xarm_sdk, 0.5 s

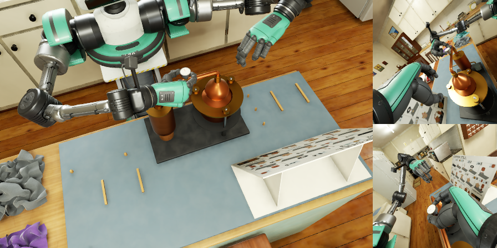R 414 136 327, -76 52 -40, 58 82 -3, 15, tips 17 24 124, 17 65 125, 7 45 63, -10 43 56, -22 42 51. L 430 323 335, 14 -31 -94, -36 87 -34, 44, tips 15 -17 125, 24 -77 126, 7 -76 126, -10 -40 66, -22 -39 60. Base. Camera 930 13 929, -51 11 -85, 31 95 -7
right.set_servo_cartesian([414.2, 136.4, 327.2, -175.6, -66.1, 140.8])
right.set_gripper_position(135)
right.move_thumb(16.5, 24.5, 124.1)
right.move_index(16.6, 64.9, 125.4)
right.move_middle(6.5, 44.7, 62.6)
right.move_ring(-10.0, 43.3, 55.7)
right.move_little(-22.0, 42.2, 50.6)
left.set_servo_cartesian([430.0, 322.9, 335.0, -160.1, 0.6, -157.6])
left.set_gripper_position(389)
left.move_thumb(14.6, -17.5, 124.7)
left.move_index(23.6, -76.7, 125.9)
left.move_middle(6.7, -76.0, 125.6)
left.move_ring(-10.1, -40.0, 65.7)
left.move_little(-21.7, -39.0, 59.8)
base.move(0.0, 0.0, 0.0)

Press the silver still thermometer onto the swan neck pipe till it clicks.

right.set_servo_cartesian([414.0, 136.6, 328.2, -175.4, -66.0, 140.7])
right.set_gripper_position(2)
right.move_thumb(16.8, 47.3, 117.2)
right.move_index(18.7, 43.4, 117.3)
right.move_middle(6.5, 44.2, 62.9)
right.move_ring(-10.3, 42.7, 55.9)
right.move_little(-21.5, 41.7, 51.0)
left.set_servo_cartesian([430.5, 323.0, 334.8, -160.1, 0.5, -157.6])
left.set_gripper_position(391)
left.move_thumb(14.5, -17.6, 124.7)
left.move_index(23.5, -76.8, 125.8)
left.move_middle(6.7, -76.1, 125.5)
left.move_ring(-10.1, -40.0, 65.8)
left.move_little(-21.5, -39.0, 59.8)
